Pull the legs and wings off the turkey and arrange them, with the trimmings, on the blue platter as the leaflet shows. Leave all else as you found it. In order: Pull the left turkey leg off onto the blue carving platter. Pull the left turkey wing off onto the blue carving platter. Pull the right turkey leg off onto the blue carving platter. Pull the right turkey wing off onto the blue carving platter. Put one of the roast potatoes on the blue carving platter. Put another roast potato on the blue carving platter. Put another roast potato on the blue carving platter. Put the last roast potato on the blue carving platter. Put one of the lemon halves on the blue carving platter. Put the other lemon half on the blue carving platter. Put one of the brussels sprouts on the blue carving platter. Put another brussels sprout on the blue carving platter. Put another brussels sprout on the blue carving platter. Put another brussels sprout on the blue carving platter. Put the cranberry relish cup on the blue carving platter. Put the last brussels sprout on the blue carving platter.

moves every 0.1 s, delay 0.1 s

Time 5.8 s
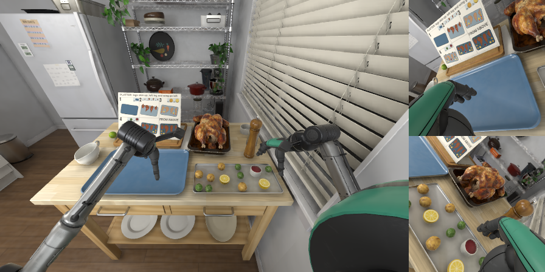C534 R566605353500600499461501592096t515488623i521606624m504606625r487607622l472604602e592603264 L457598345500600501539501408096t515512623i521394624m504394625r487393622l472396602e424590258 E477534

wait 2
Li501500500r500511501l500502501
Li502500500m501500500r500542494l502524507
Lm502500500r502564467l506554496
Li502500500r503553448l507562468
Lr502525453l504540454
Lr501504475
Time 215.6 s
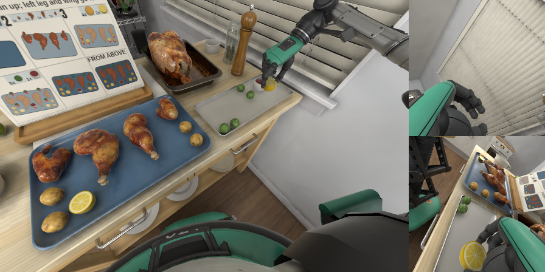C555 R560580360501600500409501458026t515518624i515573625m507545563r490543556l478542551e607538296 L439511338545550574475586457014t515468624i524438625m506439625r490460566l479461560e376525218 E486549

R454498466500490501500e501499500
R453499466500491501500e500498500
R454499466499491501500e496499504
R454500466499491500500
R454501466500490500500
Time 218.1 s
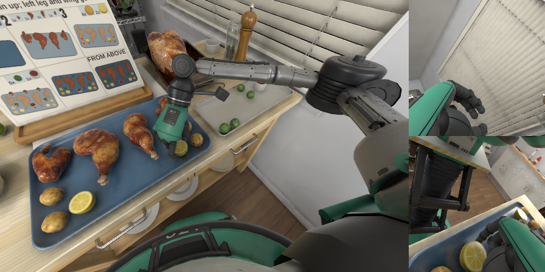C555 R485599305500600500459500409034t514512624i515580625m507544565r490541557l478541552e573548314 L439510338545550574475586457014t515468624i524438625m506439625r490460566l478461560e376525218 E486549

R500498500m500500506l501498506
R500490500m500500506r500500503l501500503
R500481500t500504500i500497500m500500506r500500505l501499505
R501474501500504500500
R502474502500508500500t501509500i501492500m499500500r500500502l500500501
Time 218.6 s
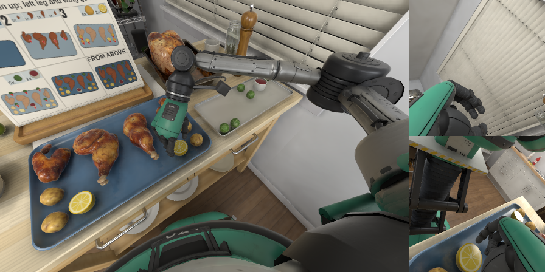C555 R485594305500600500459500409033t515514624i515580625m507544574r490540564l479539558e573546314 L439510338545550574475586457014t515468624i524438625m506439625r490460566l479461560e376525218 E486549

R506479506500513500500t500503500i500497500m499500500r500500501l500500501
R510485510500517500500t500505500i500494500m500500499l500500499e522491494
R515489516500519500500t500498500i500501500m500500501l500500501e526491492
R520490520500519501500
R525492525500520501500t500498500
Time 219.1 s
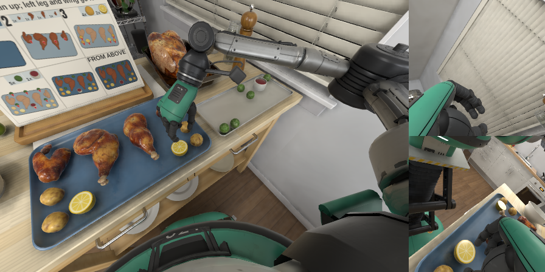C555 R490585311500600500436501423025t515519624i515574625m506544574r490540566l479539560e582541312 L439511338545550574475587457014t515468624i524438625m506439625r490460566l479461560e376525218 E486549

R528492529500520500500
R531493533499519500500
R534493536500519500500
R537494538500519500500e525493483
R538494539500518500500
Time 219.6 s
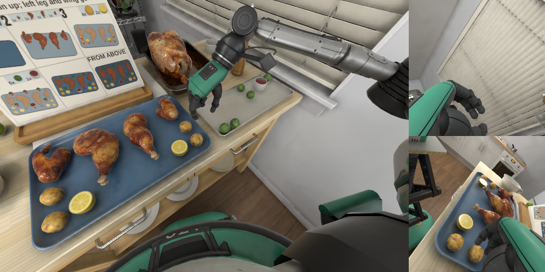C555 R508581329500600500412500453027t515517624i515576625m506544574r490540566l478539560e600539302 L439511338545550574475586457014t515468624i524438625m506439625r490460566l478461560e376525218 E486549

R538495540500517500500
R538497540500517499500
R538497541500517499500
R538497541501517500500
R539498540501516500500
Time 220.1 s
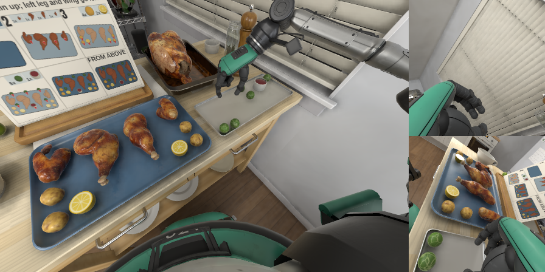C555 R525579348500600500402500479027t515517624i515576625m506544574r490540566l478539560e606538298 L439511338545550574475586457014t515468624i524438625m506439625r490460566l478461560e376526218 E486549

R539499540500516500500e503496498
R538499540500516500500e502495498
R538500540501517500500
R538501540501517499500
R538502540500517499500
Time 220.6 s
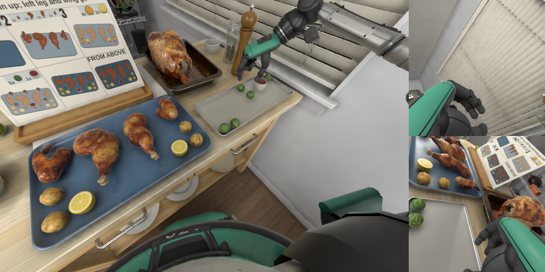C555 R548579371500600500401500512027t515517624i515576625m506544574r490540566l478539560e607537296 L439510338545550574475587457014t515468624i524438625m506439625r490460566l479461560e376525218 E486549

R538502540500518500500
R537503540501518500500
R536504539501519499500
R534505537501519499500
R531505534501519500500
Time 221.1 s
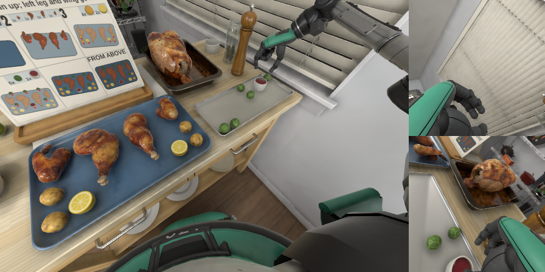C555 R565581390500600499409500540027t515517624i515576625m506544574r490540566l478539560e602538300 L439510338545550574475586457014t515468624i524438625m506439625r490460566l479461560e376525218 E486549

R527506530501519500500
R523507526501520499500e489498508
R519508522501520499500e493497505
R514508516501519499500
R510508511501517500500
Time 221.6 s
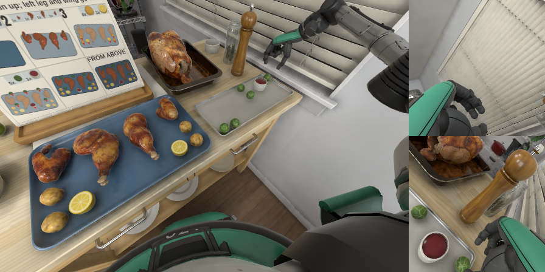C555 R578585403500600500428500569027t515517624i515576625m506544574r490540566l478539560e595537305 L439511338545550574475586457014t515468624i524438625m506439625r490460566l479461560e376525218 E486549

R505507507500513500500
R502505503500509500500
R499502501501505500500
R500501500
hold
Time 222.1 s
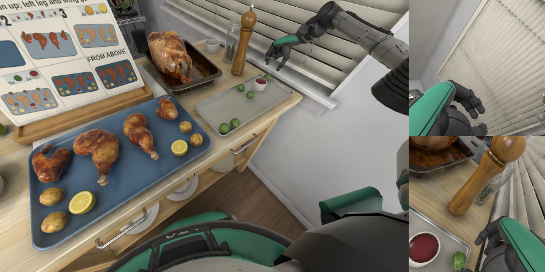C555 R580587406500600501441499581027t515517624i515576625m506544574r490540566l478539560e597538304 L439511338545550574475586457014t515468624i524438625m506439625r490460566l479461560e376525218 E486549

hold
R499508499499500499500
R498517497
R497523497
R499524498t500503500i500498500
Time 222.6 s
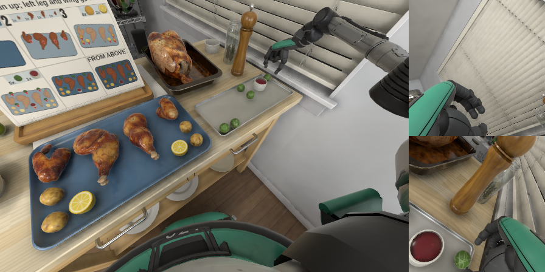C555 R580592405501600500441501581027t515517624i515576625m506544574r490540566l478539560e597539304 L439511338545550574475586457014t515468624i524438625m506439625r490460566l479461560e376525218 E486549

R499521499t500506500i500496500
R500517500
R499509500t500505500i500496500
Rt500504500i500496500
R500500500t500504500
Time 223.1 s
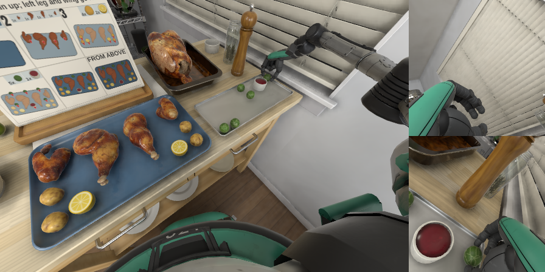C555 R579601405500600500441500581019t515523624i516572625m506544574r490540566l478539560e597543304 L439511338545550574475586457014t515468624i524438625m506439625r490460566l478461560e376525218 E486549

R501499500t500504500i500496500
R500493500t500502500i500498500
R500486500t500507498i500493498m500500498r500500499l501500498
R500477500t501511497i501489497m500500497r500500497
R500471499t501512497i501488497m500500497l501500497
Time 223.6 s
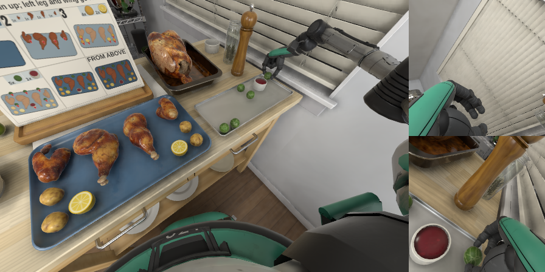C555 R579597405501600500441500581015t515526624i515569625m506544573r490540565l479539559e597542304 L439511338545550574475586457014t515468624i524438625m506439625r490460566l478461560e376525218 E486549

R500474499t501513497i501488498m500500497r500500497l501500497
R500482499m500500497r500500497
R500491500m500500497r500500497l500500498
Rt501513497i502487497m500500497r500500497l500500498
Rm500500497r500500497l500500498
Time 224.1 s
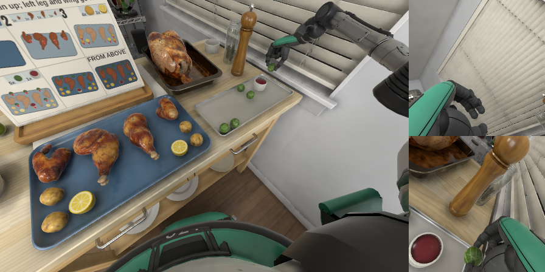C555 R579588405501600500441500581014t515527624i515569625m506544569r491540561l479539555e598539303 L439511338545550574475586457014t515468624i524438625m506439625r490460566l478461560e376525218 E486549

Rt501514496m500500497l500501498
R499498499i502486496m500500497r500501498l500501498
R494493494500498500500m500500497l500501498e506493497
R486487488500497500500t501514496i502485496m500501498
R474485478500497500500t501515496m500501498r499501499
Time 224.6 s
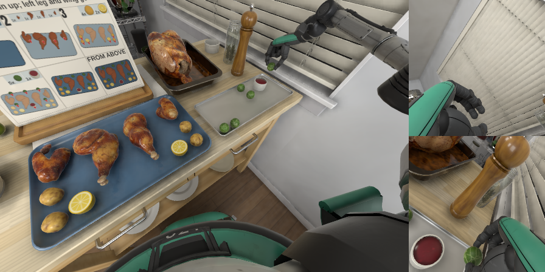C555 R577586403501600500440500580014t515527624i516568625m506544564r491540558l479541552e599537303 L439510338545550574475586457014t515468624i524438625m506439625r490460566l478461560e376525218 E486549

R463486470500497500500t501516496i501485496l500501499
R457490465499497500500r499501499
R455493463r500501499
R455495463499498501500r500502499
R455496463500498501500
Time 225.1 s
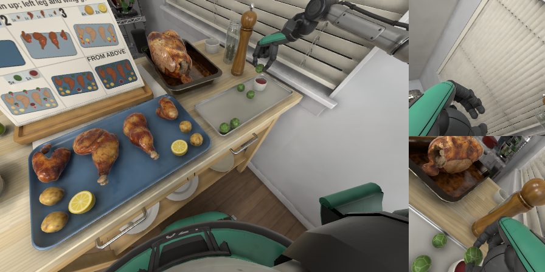C555 R555580385501600500436501577014t515527624i515568625m506545563r490542556l478542551e610535293 L439510338545550574475586457014t515468624i524438625m506439625r490460566l479461560e376525218 E486549

R455497464500498500500e506496493
R455498464500498500500e503495496
R456499464499498500500
R455500463499498501500
R455501463499498501500
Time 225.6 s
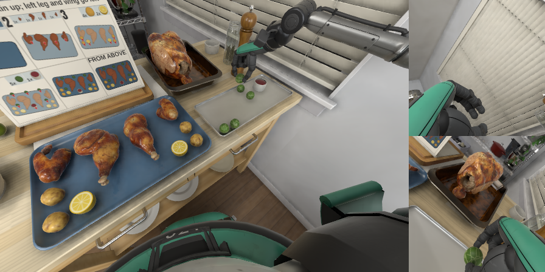C555 R535580369501600500434501575014t515527624i515568625m506545563r490543556l478542551e611534292 L439511338545550574474586457014t515468624i524438625m506439625r490460566l478461560e376526218 E486549

R455501464500498500500
R455502464500498500500e489497512
R455503464499497500500e485496515
R455503464
R455503464500498501500
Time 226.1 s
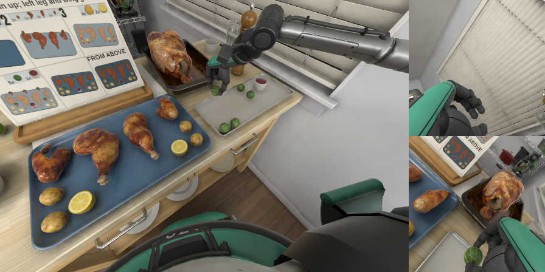C555 R511580349501600499431501573014t515527624i515568625m506545563r490543556l478542551e607533296 L439510338545550574475586457014t515468624i524438625m506439625r490460566l479461560e376525218 E486549

R456506463500498501500
R456507463500498500500
R456508464500497500500e468499521
R457511465500497500500
R461517468500496500500
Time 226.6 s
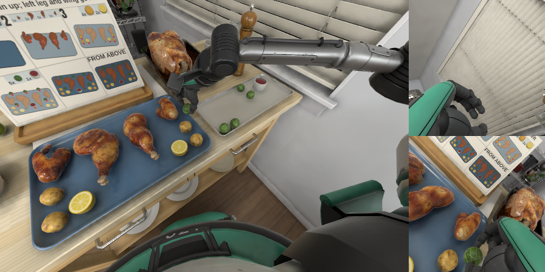C555 R486585329500600500428500569014t515527624i515568625m506545563r490543556l478542551e590534309 L439511338545550574475586457014t515468624i524438625m506439625r490460566l479461560e376525218 E486549

R467524473500496500500
R480527484
R493527494t501512497i502488497
R500523499t500504499i500496499e499509500
R501516500t500499500i500501500e500505500
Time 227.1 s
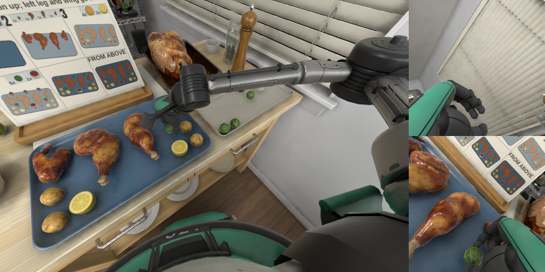C555 R477597321500600500426501567015t515527624i516568625m506545563r490543556l478542551e581539313 L439511338545550574475586457014t515468624i524438625m506439625r490460566l479461560e376525218 E486549

R500508500t500499500i500501500
R500503500t500498500i500502500
Rt500498500i500502500
Rt500497500i500503500
hold
Rt500497500i500501500m500499504r500499502l500499502
Rm500498507r500498506l500499503
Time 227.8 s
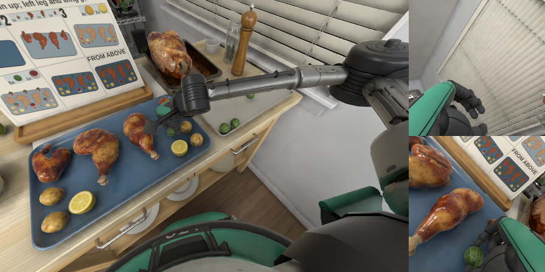C555 R477600321500600500426500567021t515522624i515573625m506545563r490543556l478542551e581540312 L439510338545550574475586457014t515468624i524438625m506439625r490460566l479461560e376525218 E486549

R500499501m500499509r500499505l501497504
Rr500499503l501499505
Rm500501505r500500502l500500503
Rm500500502r500500502l500500503
Rm500500502r500500502
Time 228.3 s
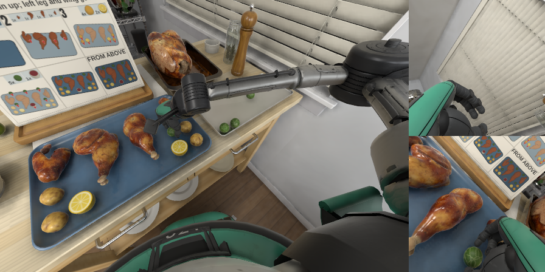C555 R477600322500600500426500567023t515521624i515573625m506543572r490541561l479540557e581540312 L439510338545550574475586457014t515468624i524438625m506439625r490460566l479461560e376525218 E486549

R500495500r500500502l501499502
R500486499r500500502
R502475500500499500500t500497500i500503500r500500502
R504467502500497500500
R514466509500495500500r500499501
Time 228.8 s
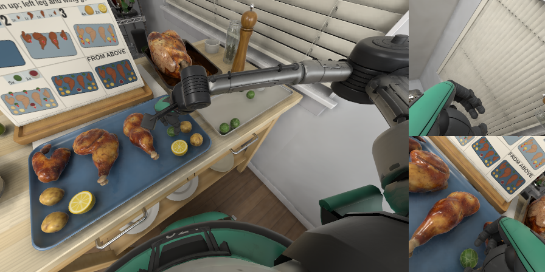C555 R477594322500600500425500567023t515520624i515574625m506543574r490541565l479539559e581538312 L439510338545550574475586457014t515468624i524438625m506439625r490460566l479461560e376525218 E486549

R529473518500493500500r500499501e533486485
R540480526500492500500e541490479
R545486529500493500500e540495476
R546491530499494500500e535499476
R546493530500495500500
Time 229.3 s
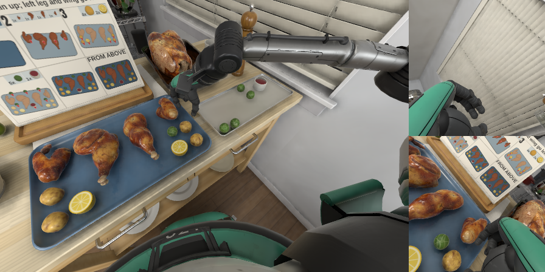C555 R492582332500600500418500558027t515518624i515576625m506543574r490540566l479539559e597533305 L439511338545550574475586457014t515468624i524438625m506439625r490460566l478461560e376525218 E486549

R545495530500495500500
R545496530500495499500
R546497530500495499500
R547499530500495500500
R547501530500495500500
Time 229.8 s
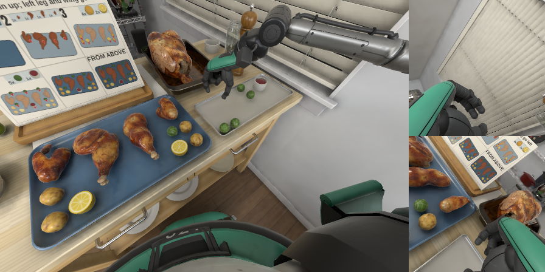C555 R516579347500600500413500550027t515518624i515576625m506543574r490540566l479539559e610534293 L439510338545550574475587457014t515468624i524438625m506439625r490460566l478461560e376525218 E486549

R546501530500495500500
R545503530500495499500
R545504530500495499500e501499499
R544508529500494500500e499499501
R544511529500493500500
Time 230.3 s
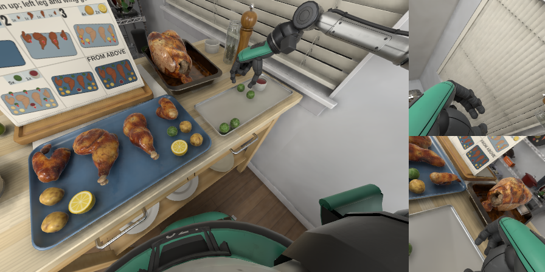C555 R539580363500600500409500542027t515518624i515576625m506543574r490540566l479539559e614535289 L439510338545550574475587457014t515468624i524438625m506439625r490460566l479461560e376525218 E486549

R536515524500492499500
R524516515501493499500
R511512508501495500500
R504506503
hold
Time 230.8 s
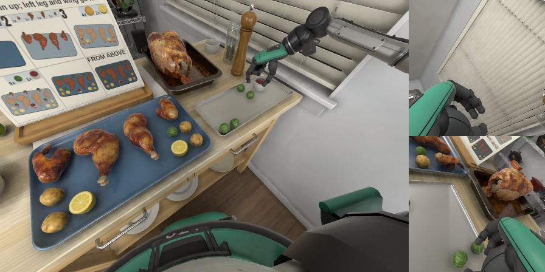C555 R555587373499600500405499531027t515518624i515576625m506543574r490540566l479539559e611537292 L439511338545550574475586457014t515468624i524438625m506439625r490460566l478461560e376525218 E486549

hold
hold
hold
R498508499
R497517498500500499500
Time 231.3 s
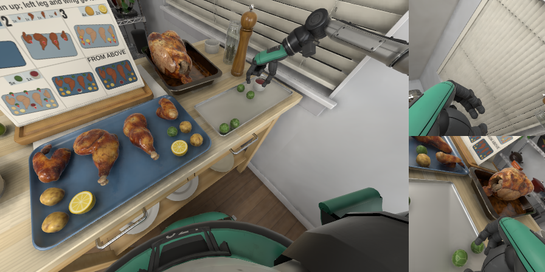C555 R555588374499600500405499531027t515518624i515576625m506543574r490540566l479539559e611537292 L439511338545550574475586457014t515468624i524438625m506439625r490460566l479461560e376525218 E486549

R497523498
R497523499t501503500i500497500
R498521499t501505500i500495500
R499517499t500505500
R500509500t500504500i500495500
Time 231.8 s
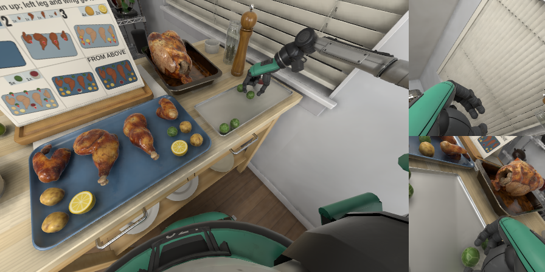C555 R554599373500600500405500531022t515521624i515573625m506543574r490540566l479539559e611540292 L439511338545550574475586457014t515468624i524438625m506439625r490460566l478461560e376525218 E486549

Rt500504500i500495500
Rt500504500i500495500
Rt500504500i500498500
R501493500t500505499i500494499
R500486500t501511497i502488497m500500497r500500497l500501498
R500476500t501516496i502482495l501500497
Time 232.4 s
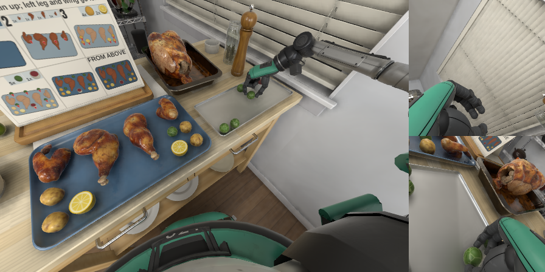C555 R554600373500600500405500531017t515525625i515570626m506543574r490540566l479539559e611541292 L439511338545550574475586457014t515468624i524438625m506439625r490460566l479461560e376525218 E486549

R500472499m500500497r500500497
R500475499t501517496i502482495m500500497r500500497l501500497
R500483499i502483495m500500497r500500497e501492500
R500491500m500500497l500500498
Rt501517495m500500497r500500497l500500498
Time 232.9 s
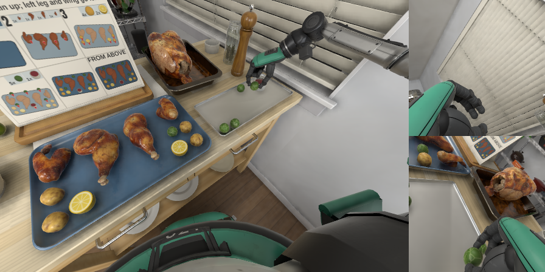C555 R554588373500600500405500531014t515526624i515567625m506543569r490540561l479539555e611537292 L439510338545550574475587457014t515468624i524438625m506439625r490460566l478461560e376525218 E486549

hold
Rm500500497r500501497l500501498
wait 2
Rm500501498r499501499l500501499
hold
R500500499
Rm500501499r500501499l500501499
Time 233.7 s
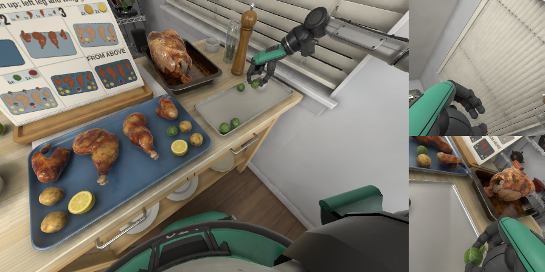C555 R554587372500600500405500531015t515526624i515567625m506544563r490541557l479541552e611536292 L439510338545550574475586457014t515468624i524438625m506439625r490460566l478461560e376525218 E486549

hold
hold
R498490498500499500500
R493479495
R482470488500498500500
R471467480500497500500
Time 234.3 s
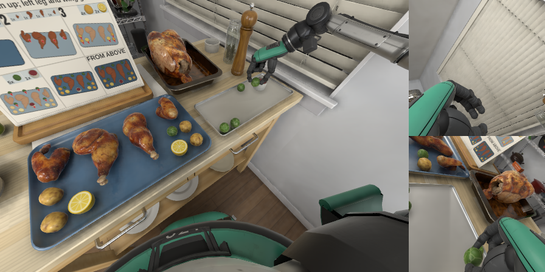C555 R553583371500600500405500530015t515526624i515567625m506545563r490542556l478542551e612536291 L439510338545550574475586457014t515468624i524438625m506439625r490460566l479461560e376525218 E486549

R462470473
R458476471500498500500
R455482469499498500500
R454485469499498500500e494493506
R454489468500498500500e493491507
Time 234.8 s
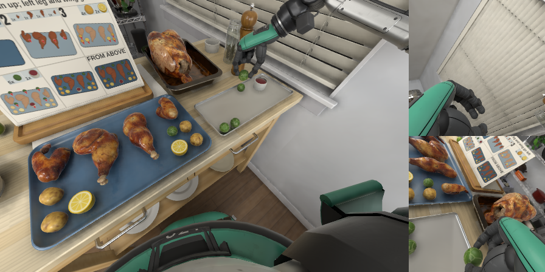C555 R534570359501600500404501526015t515526624i515567625m506545563r490542556l478542551e611533292 L439510338545550574475586457014t515468624i524438625m506439625r490460566l479461560e376525218 E486549

R454490468500498501500
R454493467500498501500
R453493468
R452495468500499500500
R453496468500498500500e478492518
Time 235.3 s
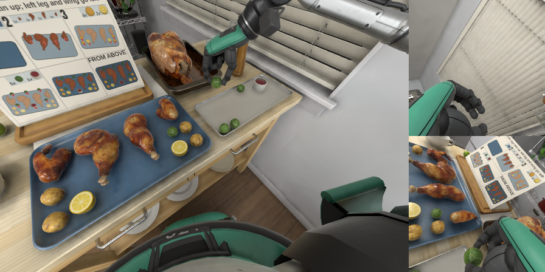C555 R510566342500600500403500523015t515526624i515567625m506545563r490542556l478542551e606530298 L439511338545550574475586457014t515468624i524438625m506439625r490460566l479461560e376526218 E486549

R453498467e476492518
R453499467500499501500e473491518
R453499468500499501500e467492519
R453501468500498500500e466491518
R453502468e461490517
